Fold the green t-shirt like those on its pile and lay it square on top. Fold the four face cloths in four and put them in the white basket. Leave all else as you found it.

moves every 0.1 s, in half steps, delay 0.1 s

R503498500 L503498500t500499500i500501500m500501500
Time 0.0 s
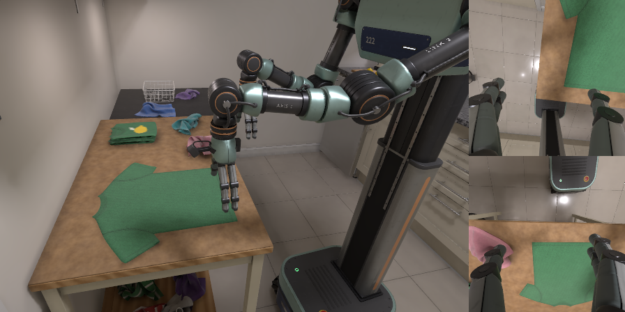C530 R514603487500600500531500405126t500425646i512574647m488574647e585572513 L497604392500600500469500595126t500575645i512426647m488426647e576544401

L504498498499504502500t500491500i500509500m500509500
L506498492498512503500t500488500i500512500m500512500
L508500489496520502500t500489500i500511500m500511500
L507498488495522504500t500491500i500511500m500511500
L506498492496514502500t500493500i500511500m500511500
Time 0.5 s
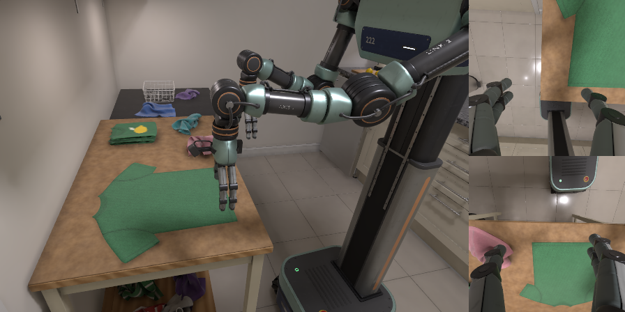C530 R514603487500600500531500405126t500425646i512574647m488574647e585572513 L497604390498600498479502598108t500563646i512438647m488438647e577545401

Lt500494500i500511500m500511500
Lt500494500i500511500m500511500
Lt500494500i500511500m500511500
Lt500493500i500511500m500511500
L503498500t500492500i500511500m500511500
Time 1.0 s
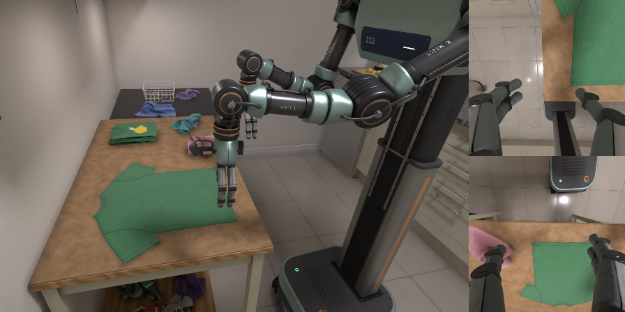C530 R514603487500600500531500405126t500425646i512574647m488574647e585572513 L497604389498600497483503598082t500554646i512454647m488454647e578546401

Lt500491500i500512500m500512500
L506496499t500491500i500512500m500512500
Lt500491500i500506500m500506500
Lt500491500i500506500m500506500
Lt500489500
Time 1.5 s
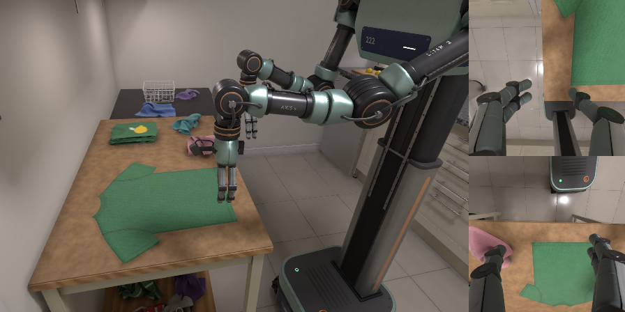C530 R514603487500600500531500405126t500425646i512574647m488574647e585572513 L498604389498600497483503598056t500541646i512468647m488468647e578546402

Lt500496500i500501500m500501500
Lt500492498i500508498m500508498
L502498497500502500500t500495500i500501500m500501500
L505498486499508502500t500491498i500507499m500507499
L506498475499516502500t500484496i500510498m500510498
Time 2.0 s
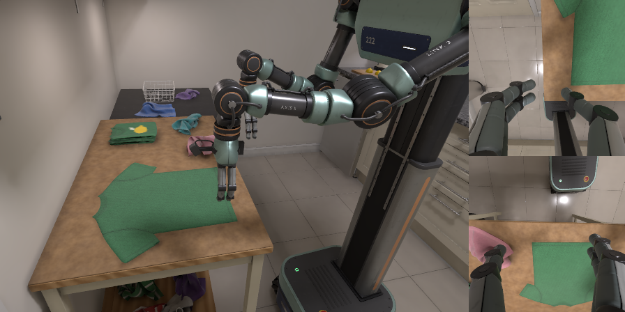C530 R514603487500600500531500405126t500425646i512574647m488574647e585572513 L498604389498600497484503599039t500530645i512474646m488474646e578546401

L508500461500524503500t500500501i500498500m500498500
L508500451500532503500t500504502
L508500449498534503500t500508502
L507500453498534503500
L508500459499534504500
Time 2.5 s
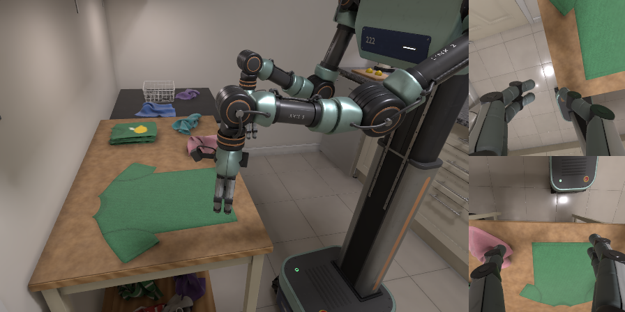C530 R514603487500600500531500405126t500425646i512574647m488574647e585572513 L499604377494600496511504599038t500528646i512473646m488473646e580549396

L506498465498534503500
L506498475492532501500
L505498479487530501500
L506500482484530498500
L505500484483530500500
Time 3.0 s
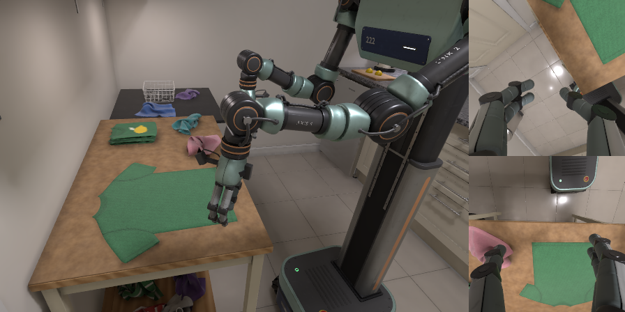C530 R514603487500600500531500405126t500425646i512574647m488574647e585572513 L500604369491599492541511591040t500529645i512472646m488472646e583550392

L505500484483530500500
L506498482483530500500
L506498482484530498500
L506500482484530498500
L505498484483530500500
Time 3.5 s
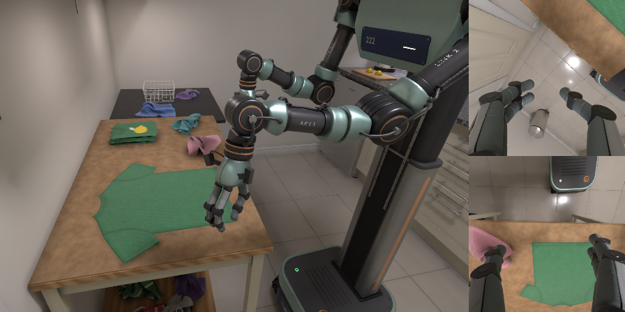C530 R514603487500600500531500405126t500425646i512574647m488574647e585572513 L501605364488597479565523572040t500529645i512472646m488472646e585553394

L506498485483530500500
L506500485484530498500
L505498484484530498500
L505498484484530501500
L505500486484530501500
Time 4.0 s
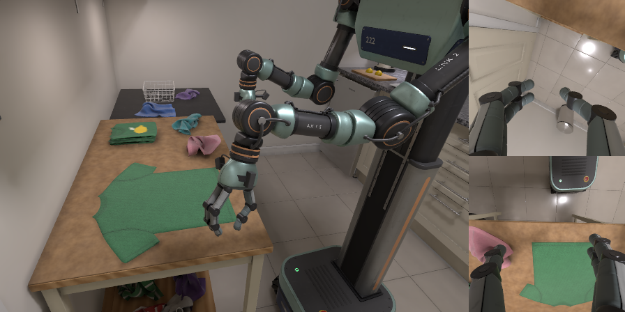C530 R514603487500600500531500405126t500425646i512574647m488574647e585572513 L501605359481593469583532546040t500529645i512472646m488472646e589556396

L505500486483530500500
L505498486483532500500
L507500488484530498500
L507500488484528498500
L505498486483530500500
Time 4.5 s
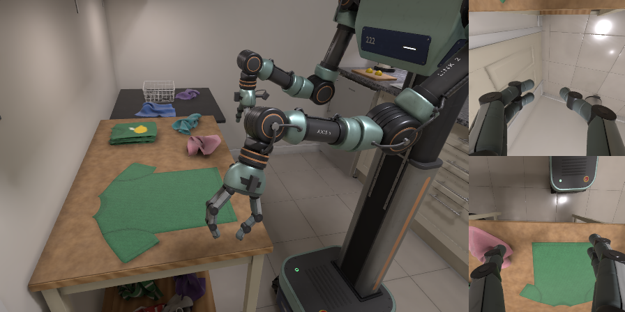C530 R514603487500600500531500405126t500425646i512574647m488574647e585572513 L502605355472588462592536515040t500529645i512472646m488472646e595560398

L505500486483532500500
L504498488483530500500
L505500489484530498500
L505500489484530498500
L504498491484530501500
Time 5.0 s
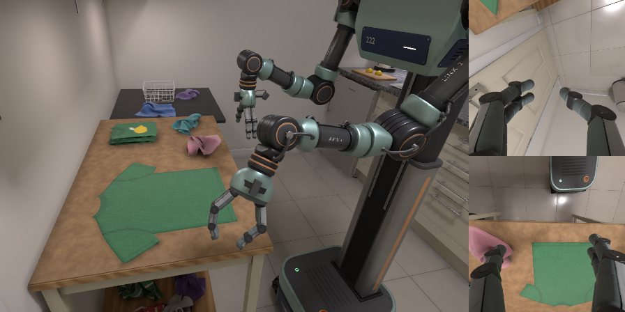C530 R514603487500600500531500405126t500425646i512574647m488574647e585572513 L502605352461582458592535482040t500529645i512472646m488472646e601564398

L504498491484530501500
L504498491483530500500
L506500492484530498500
L504500491484530498500
L505500494483530500500
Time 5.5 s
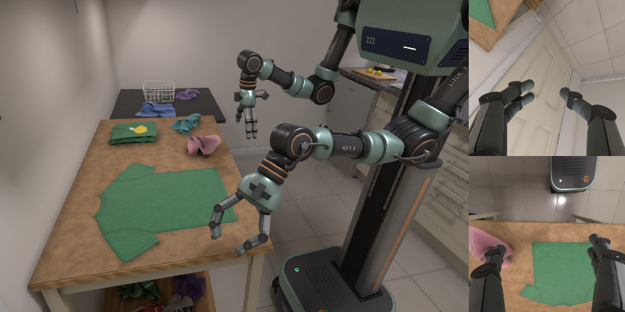C530 R514603487500600500531500405126t500425646i512574647m488574647e585572513 L503605349449576459582529451040t500529645i512472646m488472646e608567397

L505498494484530501500
L505500494486530499500
L505498494484530498500
L505498494483530500500
L504498495484530501500
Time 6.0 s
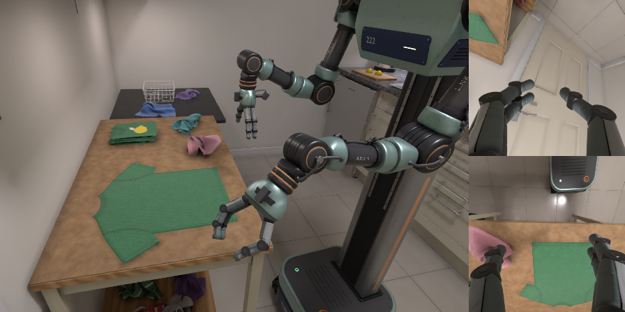C530 R514603487500600500531500405126t500425646i512574647m488574647e585572513 L503605347439570464565518426040t500529645i512472646m488472646e614569393

L504500495484530501500
L502500497484530498500
L502498497484530498500
L504498498484528501500
L504498498487522501500
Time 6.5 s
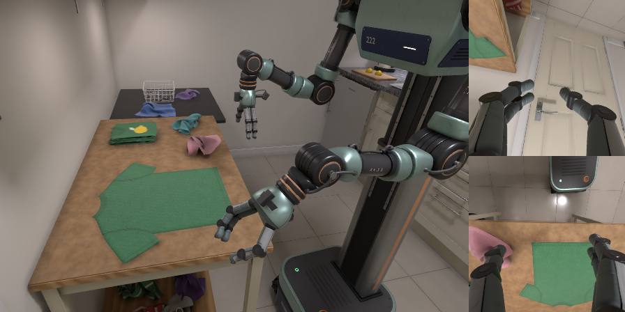C530 R514603487500600500531500405126t500425646i512574647m488574647e585572513 L503605346430566472541505409040t500529645i512472646m488472646e619571388

L503498500491516499500
L502498501496510499500
L502498501
hold
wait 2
B505496496
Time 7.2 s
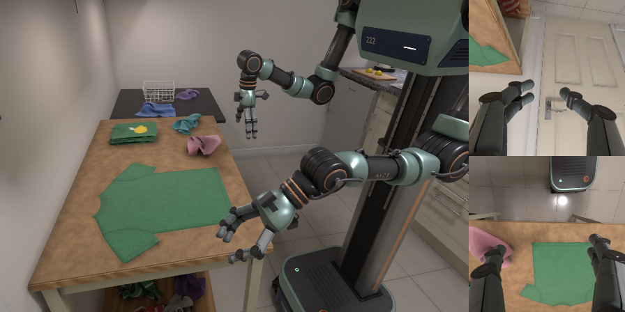C530 R514603487500600500531500405126t500425646i512574647m488574647e585572513 L503605346427564476531500405040t500529645i512472646m488472646e621571386

B512490490
B520483484
B527477478
B534471473
B539467468
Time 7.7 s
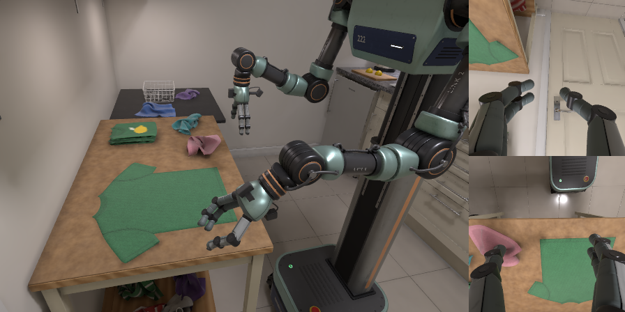C530 R507603496499600500527500404126t500425646i512574647m488574647e578572519 L489605356426564480526501404040t500529645i512472646m488472646e608571390

B545462464
B548459461
B548458460
B550455457
B551455457
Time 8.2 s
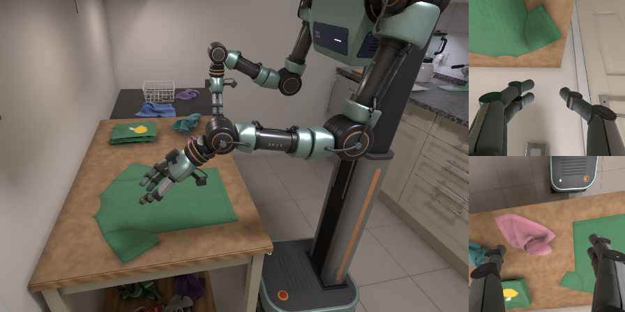C530 R483603527500600500513500401126t500425646i512574647m488574647e558572540 L446606391424564490513500401040t500529645i512472646m488472646e570571408

B549457459
B547459461
B542464466
B538468469
B532473473
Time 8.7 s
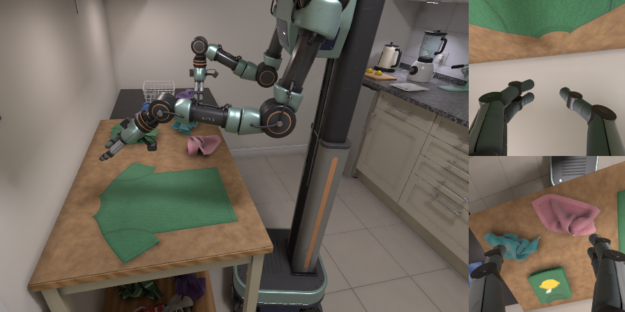C530 R463604566500600500498500400126t500425646i512574647m488574647e539572566 L406606436424565502498500400040t500529645i512472646m488472646e531571434

B525479479
B518485485
B511491491
hold
hold
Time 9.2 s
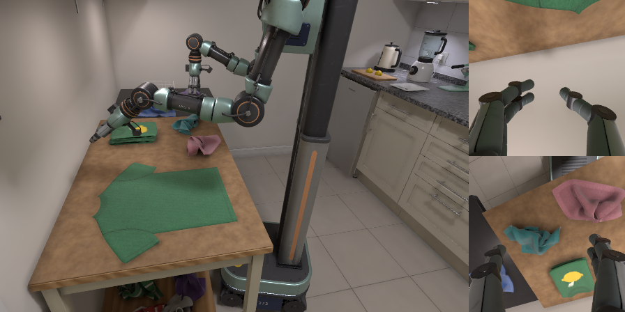C530 R457604585500600500491500400126t500425646i512574647m488574647e532572579 L390605460424564507491500400040t500529645i512472646m488472646e515571448

L514498481501498496500t500499500i500501500m500501500 B500500500
L522498467501498491500t500497500i500502500m500502500
L530500452501498486500t500500501i500499500m500499500
L538502441501496481500t500499500i500500501m500500501
L544506433501494481500t500501500
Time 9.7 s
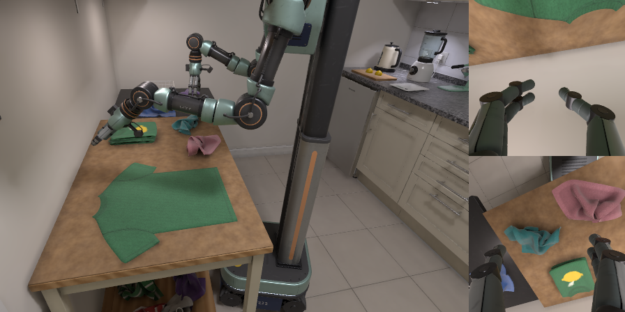C530 R457603584500600500491500400126t500425646i512574647m488574647e532572579 L395605453428569507492501400037t500527645i512473646m488473646e516571442

L546506430501494481500
L546508430501494478500i500501500m500501500
L545510429502494477500
L542514432501494478500
L540518432501494478500
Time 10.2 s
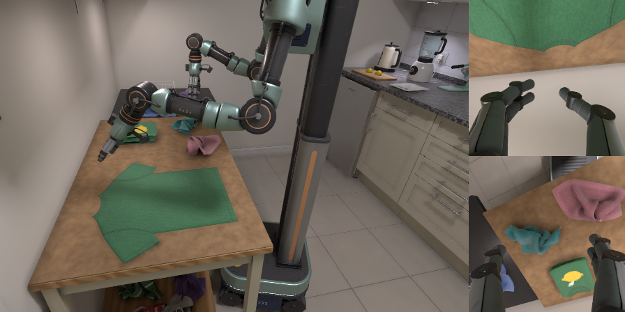C530 R457603584500600500491500400126t500425646i512574647m488574647e532572579 L407608434443582504498504400039t500528646i512473647m488473647e519567424

L540518432502494477500
L540518432502496477500
L540522432501496478500
L540522432501494478500
L540524432502494477500
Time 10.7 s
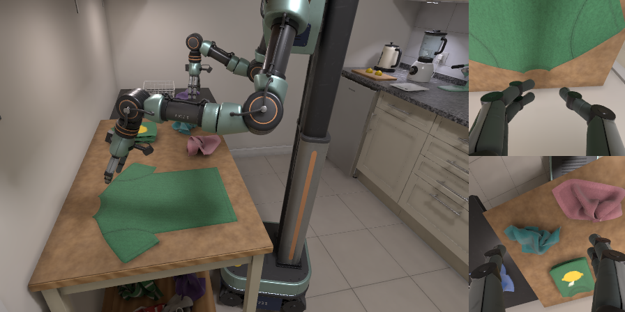C530 R457603584500600500491500400126t500425646i512574647m488574647e532572579 L418614415461592503504505400038t500528646i512473647m488473647e520559409

L537526433502494477500
L532532436498496479500
L529538440497500480500
L531544441497500480500
L529548444497500480500
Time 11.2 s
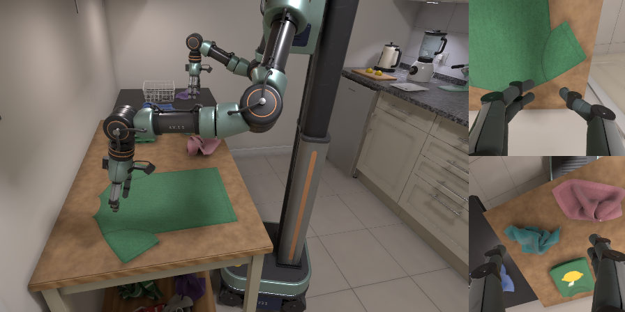C530 R457603584500600500491500400126t500425646i512574647m488574647e532572579 L427624396481598502509504400038t500528646i512473647m488473647e517554403

L526554447499500482500
L524554451497500483500
L520544463497500488500
L514530473497500490500
L508514486
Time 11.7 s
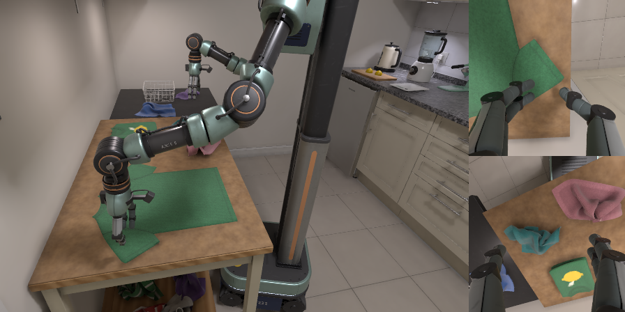C530 R457603584500600500491500400126t500425646i512574647m488574647e532572579 L434638382497600501509501400038t500528646i512473647m488473647e507553406

L504504498
hold
hold
hold
hold
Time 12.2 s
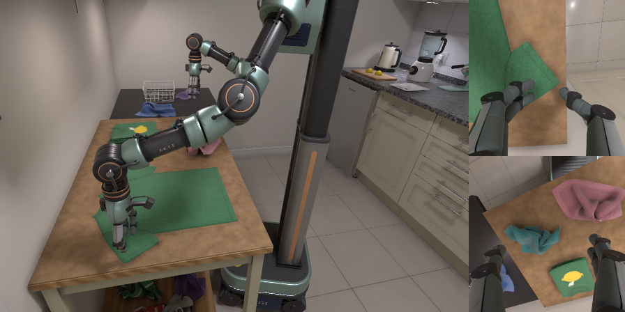C530 R457603584500600500491500400126t500425646i512574647m488574647e532572579 L435641380500600500509500400038t500528646i512473647m488473647e504553407

L502496504
hold
L502496504
hold
hold
hold
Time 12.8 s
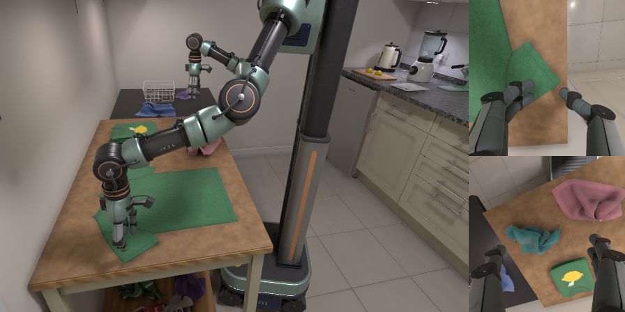C530 R457603584500600500491500400126t500425646i512574647m488574647e532572579 L435640381499600500509500400038t500528646i512473647m488473647e505553407

R503504502 L502502501
R503516502e499518502 L502516501e496518502
R502532501e497536500 L502530501e497536500
R502538501e496542499 L502536501e498542499
R502530501e497534500 L503530500e498534499
R502518501e497520500 L503516500e497520500
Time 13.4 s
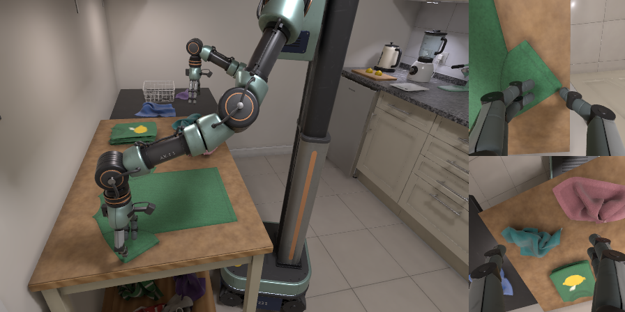C530 R457610584500600500491500400126t500425646i512574647m488574647e532578579 L435647381500600500509500400038t500528646i512473647m488473647e504559408

hold
hold
hold
hold
L502500504
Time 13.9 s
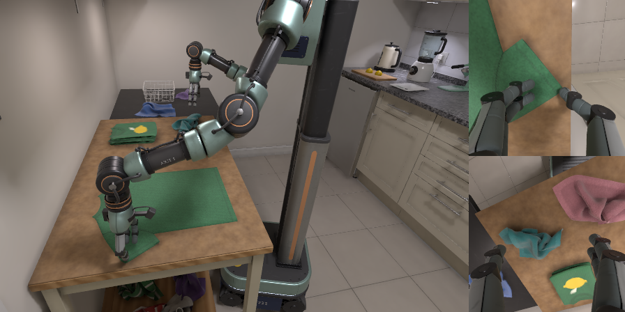C530 R457612584500600500491500400126t500425646i512574647m488574647e532580579 L435649380500600500509500400038t500528646i512473647m488473647e505562407

L497506508
L493510512498500499500
L496506509
L499500504
hold
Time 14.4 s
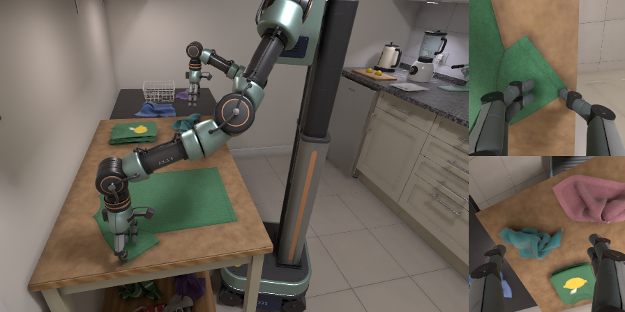C530 R457612584500600500491500400126t500425646i512574647m488574647e532580579 L434651382500600500509500400038t500528646i512473647m488473647e502562410

hold
hold
L502500501
L502502501
L502504501
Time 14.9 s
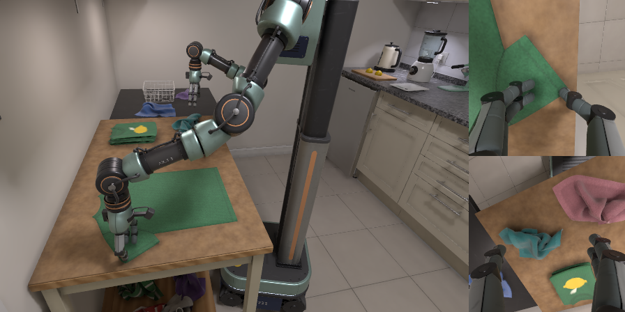C530 R457612584500600500491500400126t500425646i512574647m488574647e532580579 L434651382500600500509500400038t500528646i512473647m488473647e502562410

L502504501
L502502501
L504504501
hold
Li500499500m500499500
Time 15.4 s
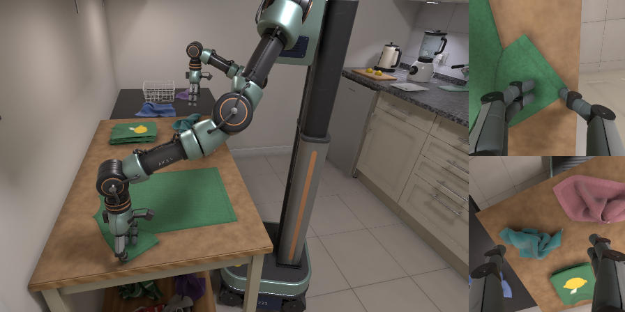C530 R457612584500600500491500400126t500425646i512574647m488574647e532580579 L434652382500600500509500400038t500528646i512473647m488473647e501562410

hold
hold
L503504500i500499500m500499500
Lt500499500
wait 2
Lt500495500i500504500m500504500
hold
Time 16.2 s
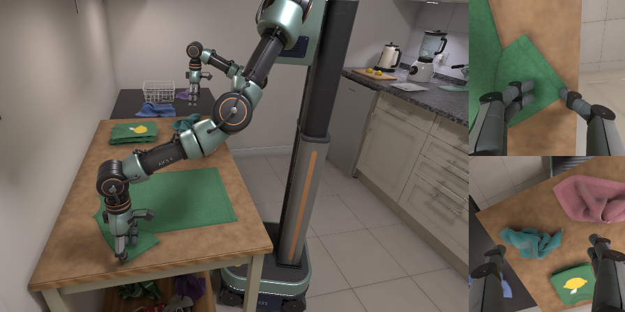C530 R457612584500600500491500400126t500425646i512574647m488574647e532580579 L434652382500600500509500400038t500528645i512473646m488473646e501562410

Lt500495500
Lt500494499i500504500m500504500
Li500504500m500504500
Lt500494499i500504500m500504500
Lt500495500i500504500m500504500
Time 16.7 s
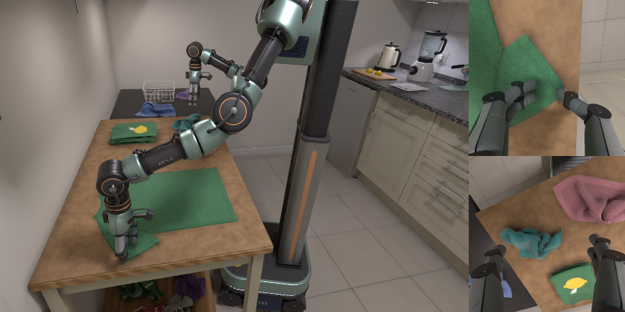C530 R457612584500600500491500400126t500425646i512574647m488574647e532580579 L434652382500600500509500400029t500522645i512476646m488476646e501562411

Li500504500m500504500
Lt500496500i500505500m500505500
Lt500495500i500500501m500501500
Li500499500m500499500
Lt500495500m500499500
Lt500495500
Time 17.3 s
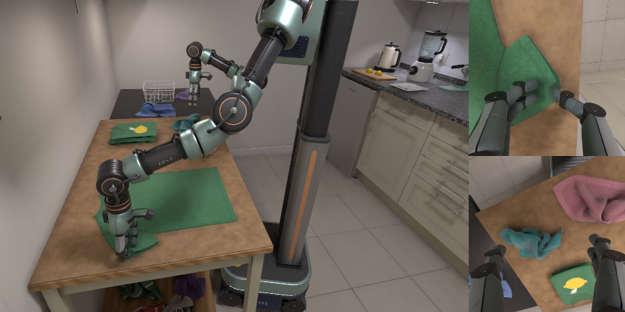C530 R457612584500600500491500400126t500425646i512574647m488574647e532580579 L433652383500600500509500400022t500516645i512478647m488477647e501562411

Lt500495500
Lt500495500
Lt500498499
Lt500489495i500509498m500509498
L503504502t500479489i500517495m500518495
Lt500474485i500522492m500522492
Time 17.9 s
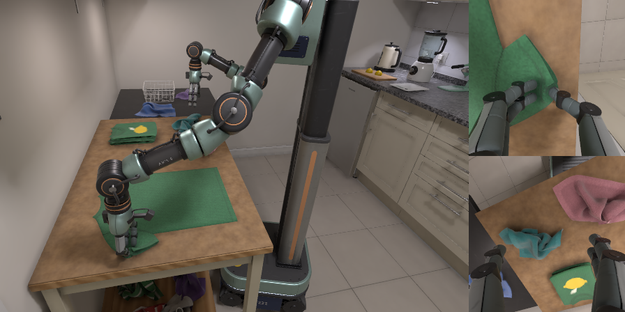C530 R457612584500600500491500400126t500425646i512574647m488574647e532580579 L433653383500600500509500400013t500508644i512478646m488478646e501562410

Lt500481489i500518493m500519493
L503500500t500487493i500514495m500514495
hold
L504502501i500515495
Lt500487492m500515494
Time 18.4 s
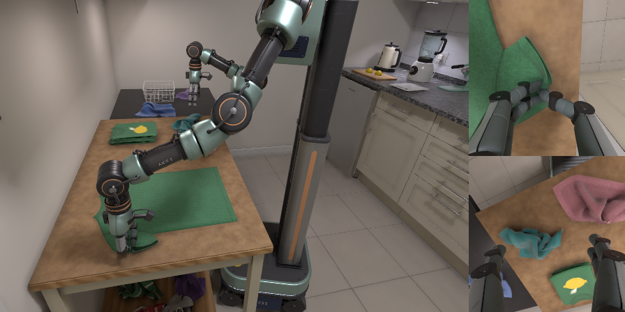C530 R457612584500600500491500400126t500425646i512574647m488574647e532580579 L434653382500600500509500400000t500497639i512486644m488487644e501562411

L503504500t500486492i500516494
hold
hold
Lt500486491
Li500517493m500516493
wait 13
L504492501
L502480504498498499500
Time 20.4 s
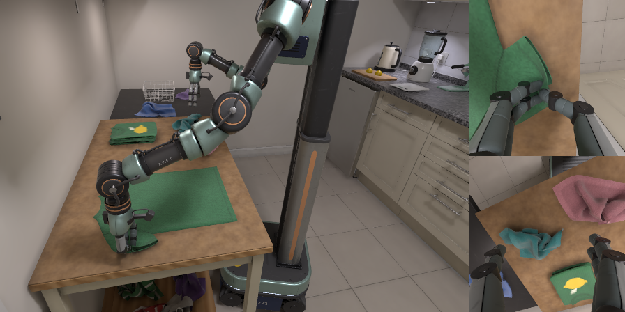C530 R457612584500600500491500400126t500425646i512574647m488574647e532580579 L434653382500600500509500400000t500497640i512486645m488487644e500562411

L499464509496496499500
L499452514493496500500t500485491
L499450522494498498500
L496452529494496498500
L494456532494496498500
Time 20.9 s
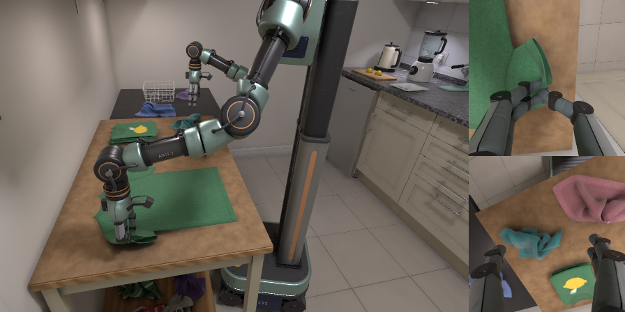C530 R457612584500600500491500400126t500425646i512574647m488574647e532580579 L433644385501600496511496401000t500497640i512487645m488487645e506563408

L493462537496498499500m500517493
R502498501 L490466540496498499500
L491470543496496499500
L490472545496496499500i500518493
L490476547496498499500
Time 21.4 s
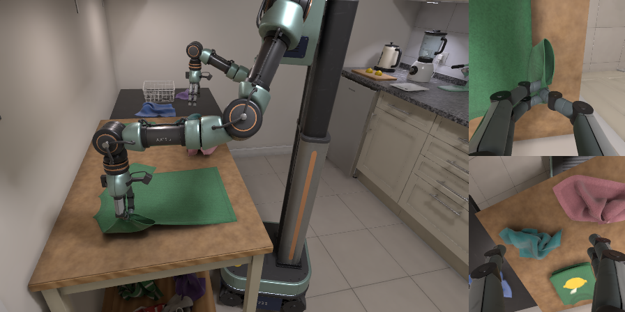C530 R457612584500600500491500400126t500425646i512574647m488574647e532580579 L430634395502600491515490402000t500497640i512486645m488487645e508565411

L489478549496498499500
L488482551497498498500t500484490i500518492
L489486549497498498500m500517492
L489488549496498499500
L488492551493498500500
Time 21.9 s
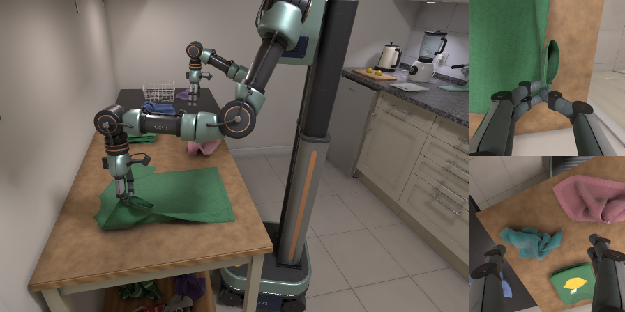C530 R457612584500600500491500400126t500425646i512574647m488574647e532580579 L427629408504599487517487402000t500497641i512487646m488487645e504569420

L489498552494496498500
L489502552496496499500
L489502552496498499500
L489506552496498499500
L489508549496498499500
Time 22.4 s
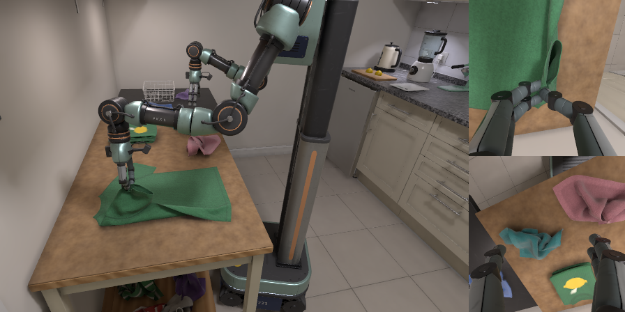C530 R457612584500600500491500400126t500425646i512574647m488574647e532580579 L423629422505598482519481404000t500497641i512487646m488487645e500572433

L489514546494498501500
L490520547494496501500
L491524543496496499500
L492528541494498498500
L493532537493498500500
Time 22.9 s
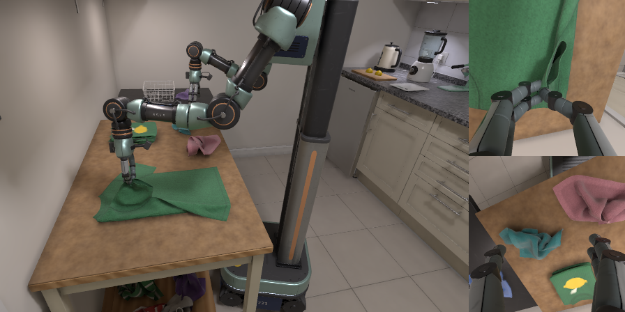C530 R457612584500600500491500400126t500425646i512574647m488574647e532580579 L420634435506597478522477405000t500497641i512487646m488487645e496572445

L494538532494496501500
L495542524494496501500
L497544518493496500500
L499538509
L501528506497498500500
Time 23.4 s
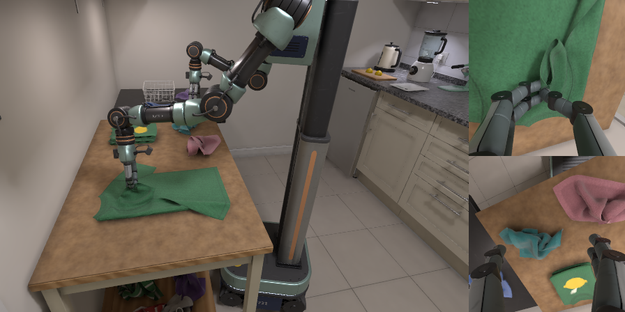C530 R457612584500600500491500400126t500425646i512574647m488574647e532580579 L418645443508596472525470408000t500497641i512487646m488487645e490569454

L502512501
hold
hold
hold
hold
hold
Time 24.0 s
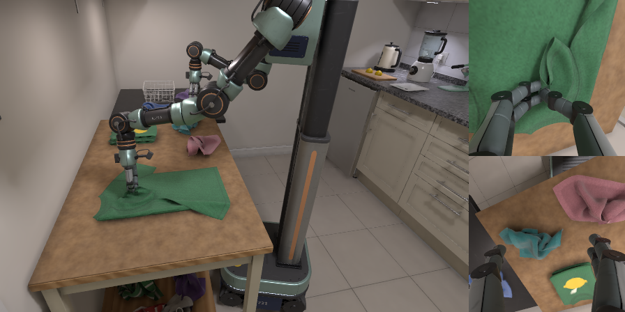C530 R457612584500600500491500400126t500425646i512574647m488574647e532580579 L418649443508595470526469408000t500497641i512487646m488487645e488567455

L502498497
hold
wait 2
L502498501502500501500t500488492i500515493m500515493
L501498506504502501500t500504500i500504498m500503498
L501498506506502502500t500524504i500491500m500490500
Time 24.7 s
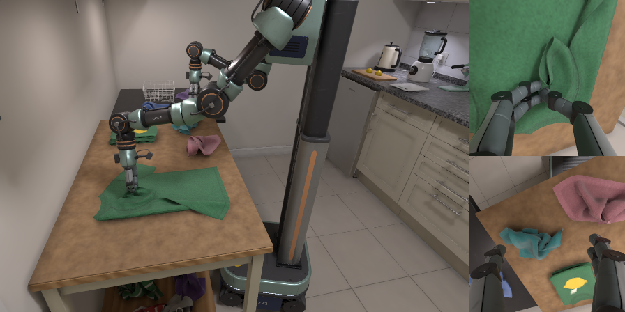C530 R457612584500600500491500400126t500425646i512574647m488574647e532580579 L418649443508595471526470408000t500497641i512487646m488487645e488567454

L502498504506500502500t500529505i500486501m500485501
L502498504506500502500t500530505i500484502m500484502
L501496506506500502500t500515501i500491501m500491501
L501498506506500502500t500506500
L501498506506500502500
